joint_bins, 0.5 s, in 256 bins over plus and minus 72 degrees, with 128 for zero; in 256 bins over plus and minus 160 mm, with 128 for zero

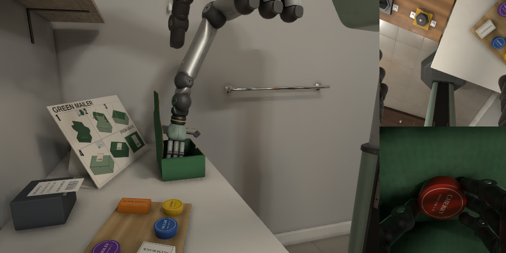R joints 64 76 -125 84 -18 -6 25, 365 -575 25, 20 -5 -98, 26 96 1, 48, tips 0 -34 145, 23 28 146, 0 32 147, -23 25 146. L joints 117 5 -120 82 -69 29 -104, 580 33 407, 2 4 -100, 2 -100 -4, 126, tips 0 76 145, 23 -74 147, 0 -74 147, -23 -74 147. Torso joints 928. Base. Camera 719 242 355, -46 -86 -22, -88 48 -2

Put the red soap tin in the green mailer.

129 129 128 128 127 128 128 103 128 122 129 128 130 128 128 136 130 128 129 128 128 128 128 128 128 128 128 255 128 128 128 128 128 128 128 128 128 128 128 128 128 128 128 128
